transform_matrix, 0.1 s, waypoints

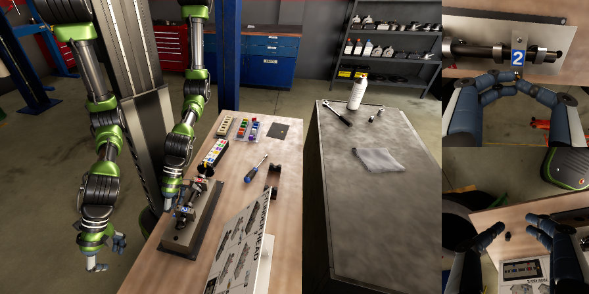R 441 -432 942, 0 1 -100, -43 90 1, 35, tips 0 -27 146, 12 25 147, -12 25 147. L 406 -185 930, -4 -2 -100, 50 -87 0, 0, tips 0 9 129, 12 -9 131, -12 -3 128. Base. Camera 907 -402 1599, -59 52 -62, 68 73 -2
right matrix: -0.905 -0.426 0.000 0.441 -0.426 0.905 0.006 -0.432 -0.003 0.006 -1.000 0.942; gripper: 0.035; thumb: 0.000 -0.027 0.146; index: 0.012 0.025 0.147; middle: -0.012 0.025 0.147
left matrix: 0.865 0.500 -0.038 0.406 0.500 -0.866 -0.020 -0.185 -0.043 -0.002 -0.999 0.930; gripper: 0.000; thumb: 0.000 0.009 0.129; index: 0.012 -0.009 0.131; middle: -0.012 -0.003 0.128
base: 0.000 0.000 0.000

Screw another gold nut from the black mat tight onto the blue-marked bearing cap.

right matrix: -0.901 -0.433 -0.001 0.442 -0.433 0.901 0.006 -0.432 -0.002 0.005 -1.000 0.942
left matrix: 0.852 0.501 -0.151 0.406 0.492 -0.866 -0.095 -0.184 -0.178 0.007 -0.984 0.931; thumb: 0.000 0.004 0.126; index: 0.012 -0.003 0.128
